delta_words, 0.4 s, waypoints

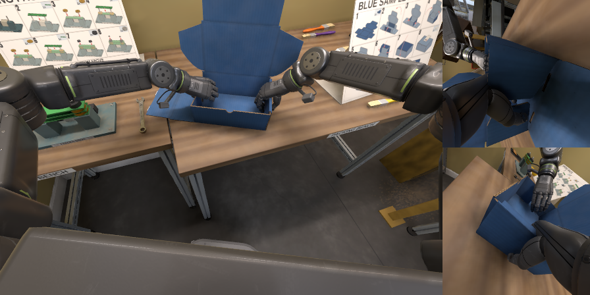R 152 448 442, 1 100 3, -98 0 21, 7, tips 13 29 103, 17 47 103, 3 51 104, -11 49 101, -24 50 92. L -51 440 494, 14 79 60, -97 0 23, 27, tips 11 -16 105, 18 -55 106, 4 -55 105, -10 -56 102, -23 -57 92. Base. Head 6 57. Camera 467, 0 84 54, 100 0 0

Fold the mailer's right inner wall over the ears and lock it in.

R down 17 near 2 tipnear 2 tipleft 1 close 7t502512496i500499500m500500500r500500500l501500500 L left 1 up 5 near 1 tipaway 0 open 22t502515498i500488499m500488500r500488500l500487500 B500500500
